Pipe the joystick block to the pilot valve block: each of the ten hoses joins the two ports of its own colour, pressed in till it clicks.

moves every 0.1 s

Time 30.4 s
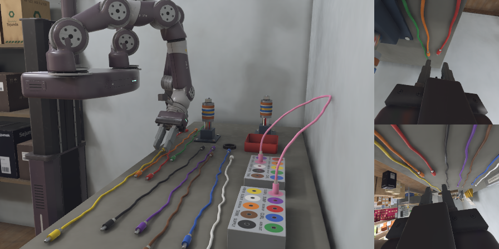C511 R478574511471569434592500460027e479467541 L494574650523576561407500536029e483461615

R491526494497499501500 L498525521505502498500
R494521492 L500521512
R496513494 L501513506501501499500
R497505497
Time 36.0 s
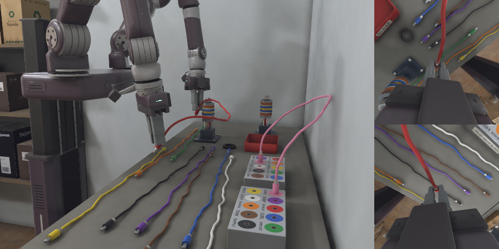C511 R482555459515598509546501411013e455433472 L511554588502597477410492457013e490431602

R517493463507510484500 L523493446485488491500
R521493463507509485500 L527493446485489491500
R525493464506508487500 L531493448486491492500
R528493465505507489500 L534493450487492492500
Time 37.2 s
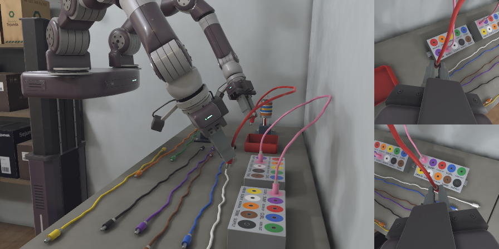C511 R525554421550585520524508403013e459458451 L557552532531580449423490438013e499448577

R545521498500501494500 L536520464496498495500
R545528506498501493500 L532527466496499493500
R539531510497501492500 L526531470497499491500
R531530510497500491500 L520531476497500490500
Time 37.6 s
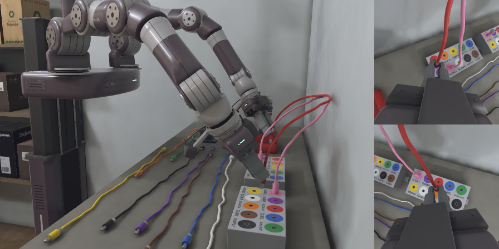C511 R542566422558580518524504403013e466476451 L570564518539575446422495437013e505466569

R522526508498500491500 L513525484497500491500
R514520506498500493500 L508518491497500493500
R507511505498500496500 L503510496
R502503505499500498500 L500504499499500498500
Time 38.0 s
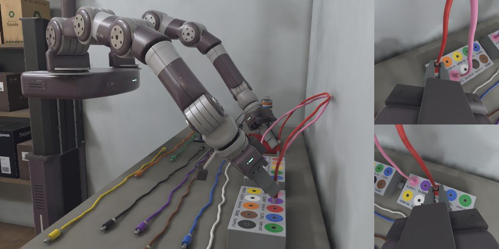C511 R548573423564575516524500403013e468488452 L574571514544570444422499437013e504479567

L499500501
hold
hold
hold
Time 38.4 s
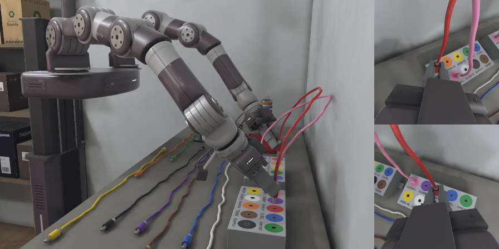C511 R548573424565575516524500403013e468488453 L574571515545570444422500437013e504480567

hold
R499499504 L498499503
hold
R498498503 L498499502
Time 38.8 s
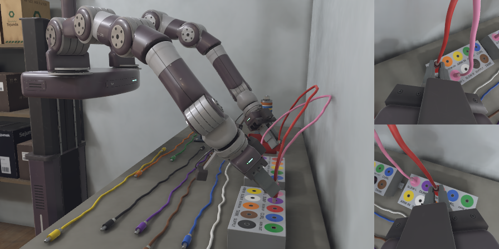C511 R548573424564575516524500403013e468488453 L574572515545570444422500437013e504480568

hold
hold
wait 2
R500499501 L498500501
R501501500500500501500 L498501500
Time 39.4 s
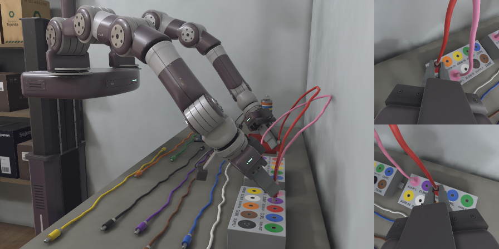C511 R548573424564575516524500403013e468488453 L573572515545570444422500437013e504480568

R501502500 L498503500501500500500
R500503500501500501500 L498503500
R500502500 L498503500
R499502501 L499502501
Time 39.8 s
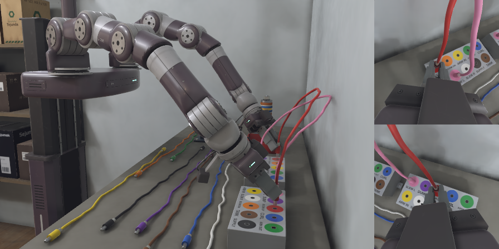C511 R548575423563576517524501403013e468492453 L573573514544571445422500437013e504482567

R499502501 L499502502
R499503502 L499503502
R499503502 L499504501
R499503502 L499504501
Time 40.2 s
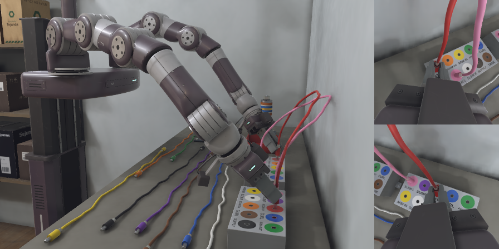C511 R548577423563576517524501403013e468494453 L573575514544571445422500437013e504483567

R498502501 L498503502
R498502501 L498502502
L498502502
hold
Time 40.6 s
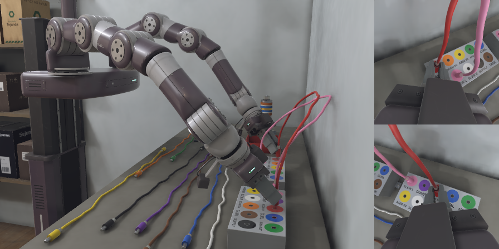C511 R548577423564575517524501403013e468496453 L573576514545570444422500437013e504485567

hold
R498505502 L497506502
R497509502499501502500 L497509502502499501500
R497511503499500503500 L496512502503499502500
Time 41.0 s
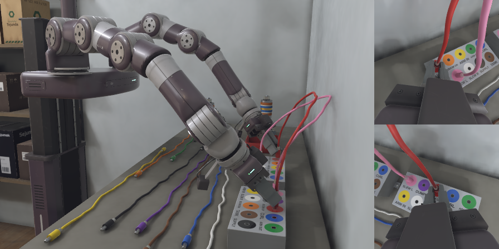C511 R548579423564575516524501403013e468497453 L573577514545570445422501437013e504486567

R497512503500500504500 L496513503
R497514503 L496515503502500503500
R496516503 L496516503
R496516503500500504500 L495517503
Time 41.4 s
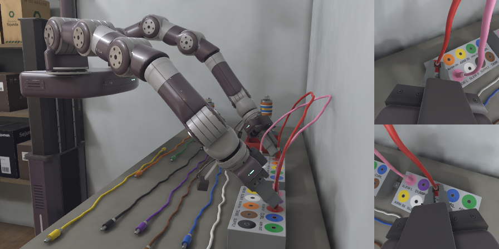C511 R548579423564575516524500403014e468500453 L573578514545570444422500437013e505487567

R497517503 L495517503504500503500
hold
hold
L496516502
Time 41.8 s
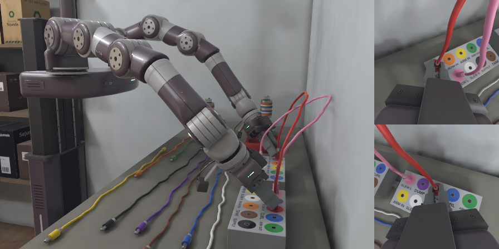C511 R548580423563576516524500403013e468501454 L573578514545570445422501437013e505488567

hold
hold
hold
hold
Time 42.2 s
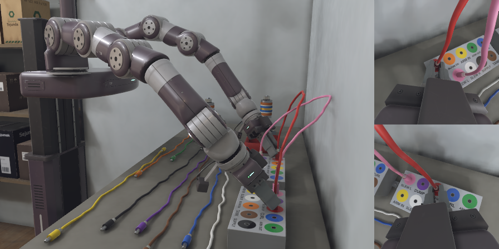C511 R548580423563576516524500403013e468501454 L573579514545571445422501437013e505488566

hold
hold
L497506502501500501500e502497499
Re502503501 L498500502500500500510
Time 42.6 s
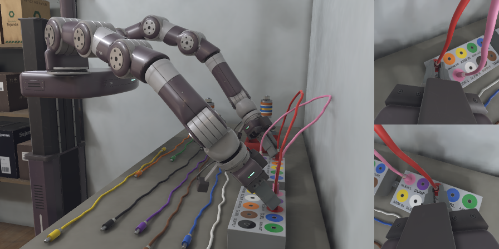C511 R548580423563576516524501403014e468501454 L573579514545570445422501437018e505487566

L499499501500500500506
L501495499
L501492496
L503487494
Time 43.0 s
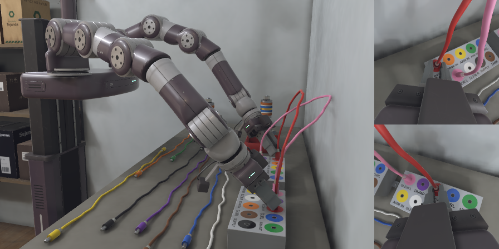C511 R548580423563576516524501403013e468500453 L573576514545570445422501437019e505486566

L505485493
L504488495
L502493497
hold
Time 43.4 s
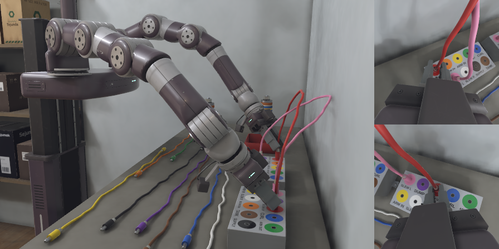C511 R548580423563576516524501403013e468500453 L575572513545570445422501437019e505482565

hold
L500501499500500500481
hold
hold
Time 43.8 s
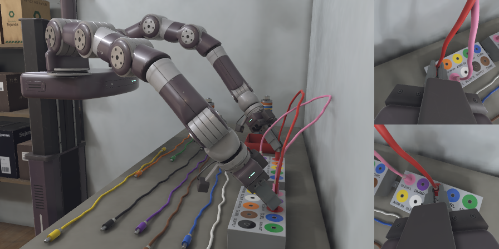C511 R548580423563576516524501403013e468500453 L575572512545570445422501437008e505482565

hold
hold
hold
L499503499501500501500
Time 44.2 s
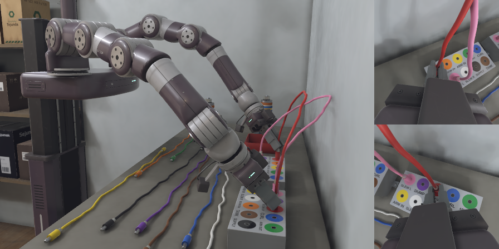C511 R548580423563576516524501403013e468500453 L575572512545570445422501437008e505482565

L499506499501500502500
L498509500502500502500
L498512500502500502500
L497514501
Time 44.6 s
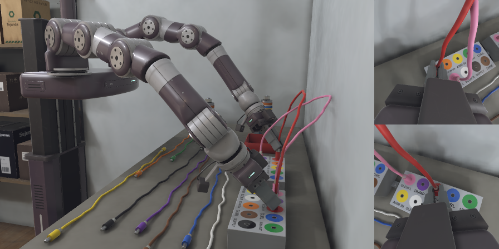C511 R548580423563576516524500403013e468500453 L575572512545571446422501437008e506482565

L497516501
L496516503
L495516503502500503500
L496516502
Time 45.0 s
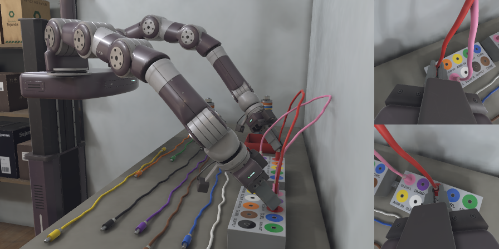C511 R548580423563576516524500403013e468500453 L575572512545571445422501437008e506482565

L498516500
hold
L497516501
hold
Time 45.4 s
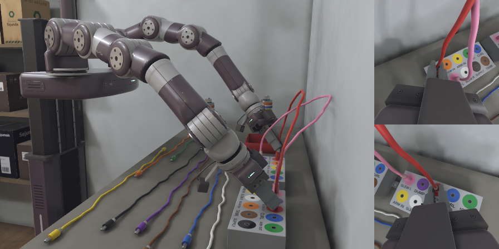C511 R548580423563576516524500403013e468501453 L575572512545571445422501437008e506482565

hold
R498508503501500502500 L497511501501500502500
R498504502501500501500 L498507501500500501500
R499501502 L498503500500500500500
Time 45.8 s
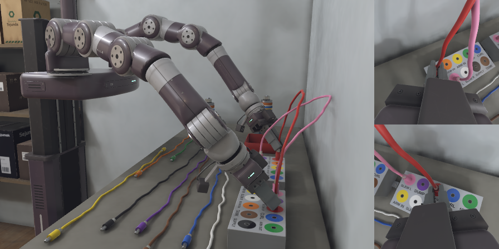C511 R548580423563576516524501403013e468499453 L575572512545571445422500437008e506482565

R499498501500500500500 L499500500500500499500
R499497501 L499499500
R499497501500500499500 L499498500
hold
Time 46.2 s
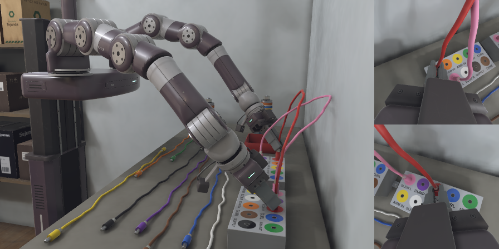C511 R548580423563576516524501403013e468497453 L575572512545571445422501437008e505481565

hold
R499497501500500499510 L499497500499500500514
R499497501500500499509
hold
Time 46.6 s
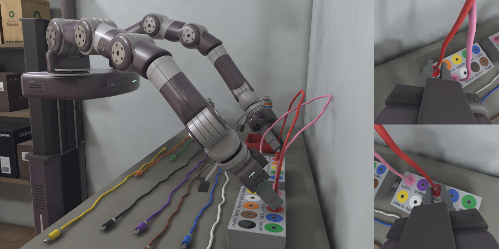C511 R548580423564575516524501403022e468497453 L575572512545570445422500437022e505481565

hold
R498498502 L499499502
R494493501 L496495506
R488487500499499500500 L491488511
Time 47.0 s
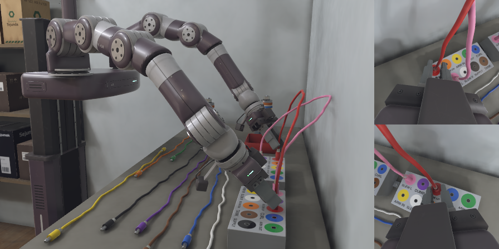C511 R547578423564575516524501403022e468495452 L574571513545570445422500437022e505480566

R481478498499499501500 L486480517501500500500
R474471497499498502500 L481474522502501501500
R467465495498497505500 L476468528504502503500
R463464498497495508500 L473466533507503505500
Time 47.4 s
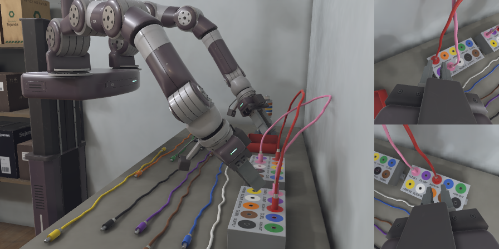C511 R536566420560579516527499404022e465478450 L566559522542574447421501438022e501466570

R463471508495493511500 L472469538510504506500
R465481519494491513500 L471473543512505508500
R467490529494490514500 L470478547513506509500
R468496536494489514500 L470481549513506509500
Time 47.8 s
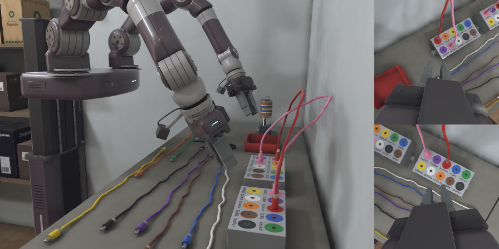C511 R522559428543589516539497408022e461460454 L555548540531585458417502445022e497445577

R468500540494489514500 L470484549514506508500
R468502543493488513513 L470485550514507508505
R469503545493488513500 L471485552514507508500
R471504546494487513500 L472487554515507508500
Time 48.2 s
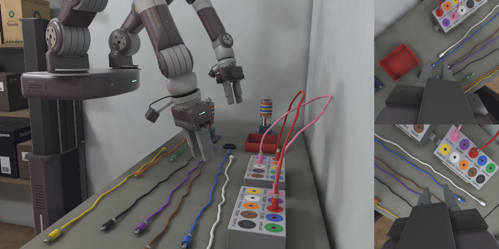C511 R509560445525596512554496416035e462448463 L543541560518595472412503453027e492432585

R474505547494486513500 L475489555515508508500
R476505548493486512500 L478490557515508508500
R479505550492486511500 L481491558515509508500
R482505550492485511500 L483492560516509507500
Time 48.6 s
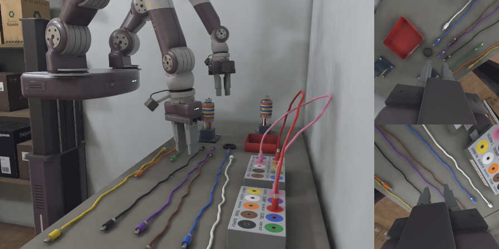C511 R500562465507600504571498429035e466442476 L534537583505599491406502466027e488426593

R485504550492485511500 L485493560516509506500
R487504549492485510500 L488494561516509506500
R489504549493484508500 L490495561516509506500
R491504549492484507500 L493496561516510505500
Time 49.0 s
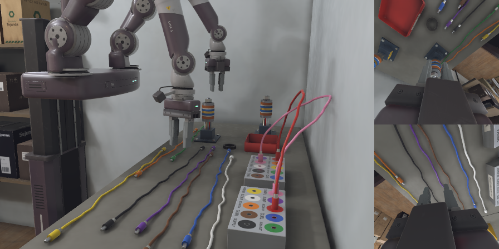C511 R495563486495600493585501448035e471441493 L530535608497599511402500478027e486424599

R494503549492485506500 L495497561515510504500
R496503548492485506500 L496498561515509503500
R496504549491485505500 L497500561516509502500
R497504549491485504500 L497502560516510501500
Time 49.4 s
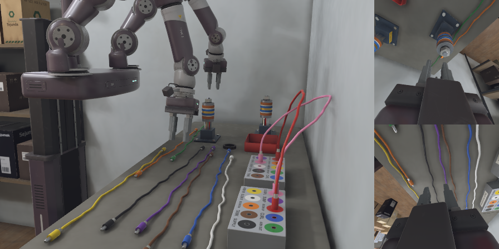C511 R493565507490597478595502468035e473443513 L529535633496595531400499492027e487426607

R497504548491485503500 L497505560515510501500
R496503547491485503500 L496508559515509501500
R495503547491486502500 L496511557514508500500
R495503546491487501500 L496515555514508499500
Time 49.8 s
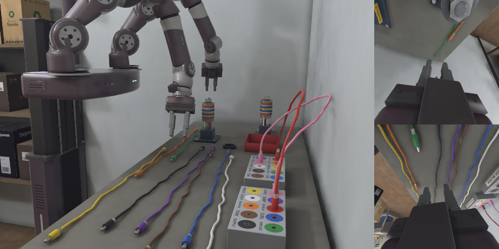C511 R492567527494592462599502488035e471448534 L527540658500587549400498504027e490430615

R494503544490487500500 L495520553514508498500e510523526
R493502541490488500500 L494524550513508498500e511526528
R493502538491490500500 L493529545511507498500
R492503534492491499500 L493534542511506497500
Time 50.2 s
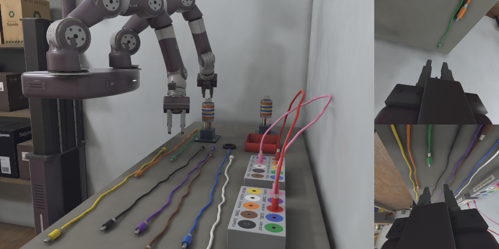C511 R490568544501586448600501505035e466455551 L525551678507578562401498514027e494441627

R492504530492492499500 L493537539510505497500
R493507526493492499500 L493538537509504497500
R494513521493493499500 L494540536508504497500
R496517516494495499500 L496541534507504497500
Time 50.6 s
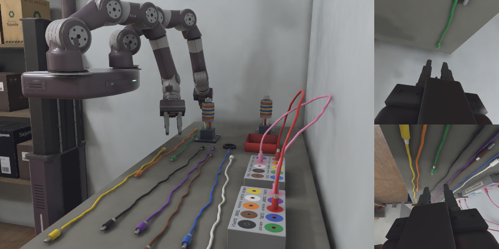C511 R487572555509579439599500515035e460464563 L523568694514570570402499520027e495459638

R497521508496496499500 L498539529505503498500
R498523501497497499500 L499534523504502499500
R499521496 L499526515
R500517495 L500518509501501499500
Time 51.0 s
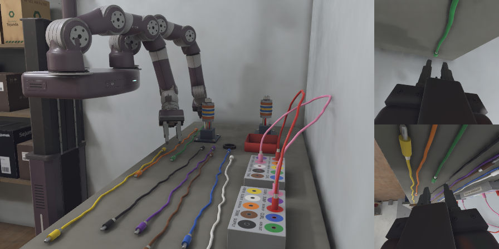C511 R487581556512576437598500518035e460474567 L523582703516567572402499522027e495476645

R499509496 L500509505
hold
hold
hold
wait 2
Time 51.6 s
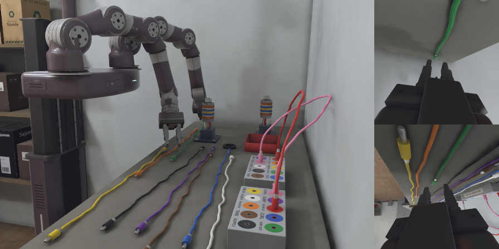C511 R487583555512577437598500518035e461476567 L523583704517567572403500522027e495479646

R499499497 L499498498
L499498497
R499500498
hold
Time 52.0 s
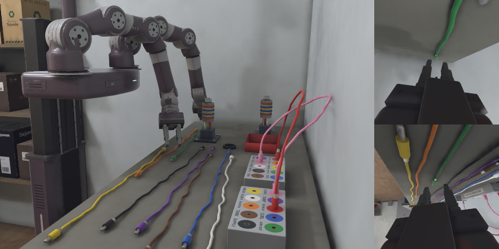C511 R487583555512577437598500518035e461476567 L523583703517567572403500522027e495479646

R499499499
hold
R499502496 L500501502
R499507492500499500500 L502505507
R499512489 L503509511
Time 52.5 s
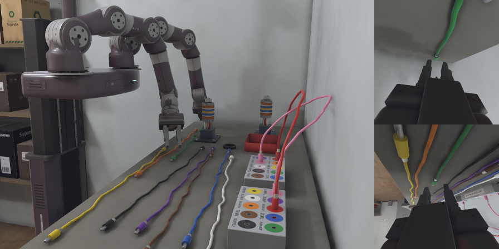C511 R487584553512577437598500519035e461476567 L524584705517567572403500522027e495480647

R499514487500499499500 L504510513
R500513487500499499500 L503510513
R500511488 L502509511500501499500
R500510491 L501508508
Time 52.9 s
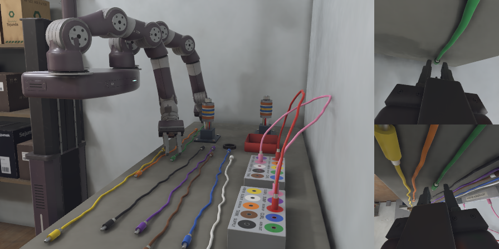C511 R487590548513577437598500520035e463481565 L525589710517567572403500523027e494487649

R500509493 L501506506
R500505496 L500503504
L499501501
hold
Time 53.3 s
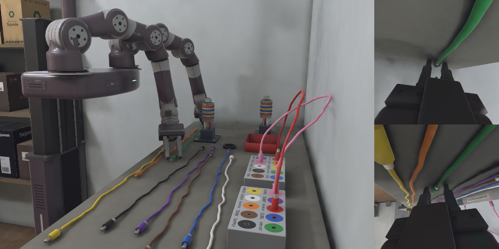C511 R488592546513577437598500520035e464483565 L526591712518567572403501523027e493490650

R499500499500500500465 L499500500500500500473
hold
hold
hold
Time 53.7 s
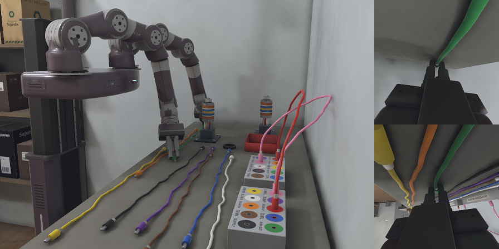C511 R488592547513577437598500520013e464483565 L526591712517567572403500523013e493490650

hold
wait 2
R499498499500500500522
hold
hold
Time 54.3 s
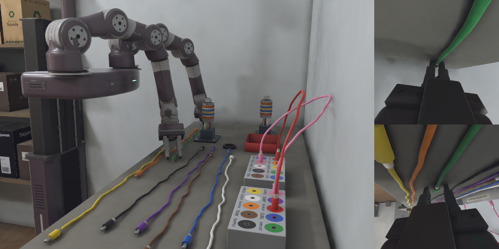C511 R488592546513577437598500520035e464482564 L526591712517567572403500523012e493490650

hold
R499498500
R498495503
R497490507
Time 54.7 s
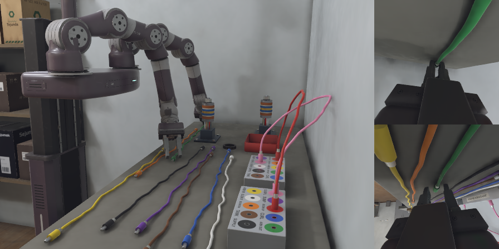C511 R487591547513577437598500520035e463482565 L526591712517567572403500523012e493490650

R496485511 L499500499
R496483513
R497485512
R497487510
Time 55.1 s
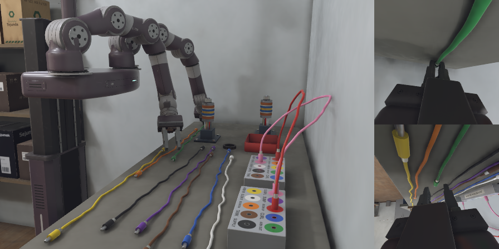C511 R486585553513577437598499520035e461477567 L526591712517567572403500523012e493490650

R497491506
R498494504
hold
hold
